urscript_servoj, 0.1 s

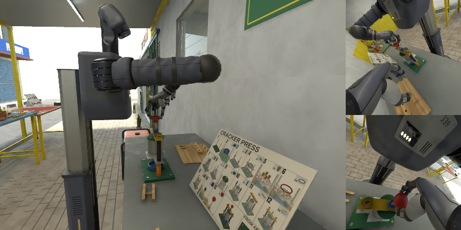R joints 94 16 -94 116 -53 69 111, 254 32 298, -1 0 -100, -94 33 1, 38, tips 15 19 124, 25 72 126, 6 73 125, -10 43 56, -22 42 51. L joints 104 83 -99 109 130 -88 -81, 370 337 332, 0 0 -100, 30 95 0, 41, tips 15 -19 124, 24 -75 125, 7 -75 125, -10 -40 66, -21 -39 60. Torso joints 842. Base. Camera 162 -871 466, 20 97 -17, 98 -20 1
servoj([1.6489, 0.2784, -1.6446, 2.0250, -0.9199, 1.2052, 1.9429]) # right
rq_move(153) # right
set_thumb([0.015, 0.019, 0.124]) # right
set_index([0.025, 0.072, 0.126]) # right
set_middle([0.006, 0.073, 0.125]) # right
set_ring([-0.010, 0.043, 0.056]) # right
set_little([-0.022, 0.042, 0.051]) # right
servoj([1.8124, 1.4494, -1.7237, 1.9060, 2.2645, -1.5358, -1.4056]) # left
rq_move(147) # left
set_thumb([0.015, -0.019, 0.124]) # left
set_index([0.024, -0.075, 0.125]) # left
set_middle([0.007, -0.075, 0.125]) # left
set_ring([-0.010, -0.040, 0.066]) # left
set_little([-0.021, -0.039, 0.060]) # left
set_torso([0.842])
set_base([0.000, 0.000, 0.0000])

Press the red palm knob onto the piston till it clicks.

servoj([1.6494, 0.2787, -1.6433, 2.0257, -0.9178, 1.2052, 1.9437]) # right
rq_move(193) # right
set_thumb([0.017, 0.048, 0.116]) # right
set_index([0.022, 0.058, 0.121]) # right
set_middle([0.006, 0.059, 0.120]) # right
set_little([-0.021, 0.042, 0.051]) # right
servoj([1.8119, 1.4505, -1.7240, 1.9077, 2.2639, -1.5348, -1.4058]) # left
set_ring([-0.010, -0.040, 0.065]) # left
set_base([0.000, 0.000, -0.0002])
